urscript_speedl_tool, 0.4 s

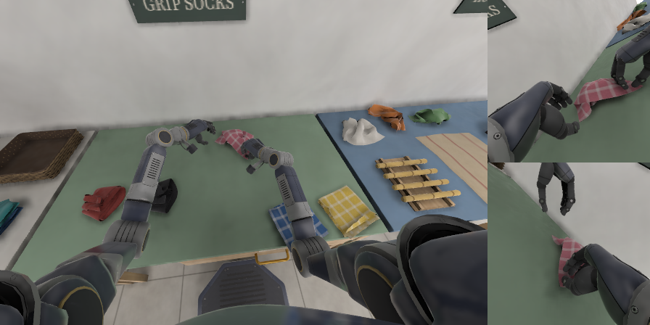R 11 590 509, -24 90 35, -51 -43 74, 7, tips 15 38 123, 21 60 125, 4 60 126, -12 61 122, -27 62 109. L -157 512 544, 25 89 38, -50 45 -74, 40, tips 15 -20 125, 21 -74 125, 4 -74 125, -12 -75 121, -28 -76 109. Base. Camera 1407, 0 79 61, 100 0 0

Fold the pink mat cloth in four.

speedl(in_tool([0.029, -0.050, -0.024, 0.01, 0.00, 0.02]), a=5) # right
rq_move(205) # right
set_thumb([0.000, -0.005, 0.003]) # right
set_index([0.000, 0.000, 0.000]) # right
set_middle([0.000, 0.000, 0.000]) # right
set_ring([0.000, 0.000, 0.000]) # right
set_little([0.000, 0.000, 0.000]) # right
speedl(in_tool([0.000, 0.000, 0.000, 0.00, 0.00, 0.00]), a=5) # left
rq_move(149) # left
set_thumb([0.000, 0.000, 0.000]) # left
set_index([0.000, 0.000, 0.000]) # left
set_middle([0.000, 0.000, 0.000]) # left
set_ring([0.000, 0.000, 0.000]) # left
set_little([0.000, 0.000, 0.000]) # left
set_base([0.000, 0.000, 0.000])
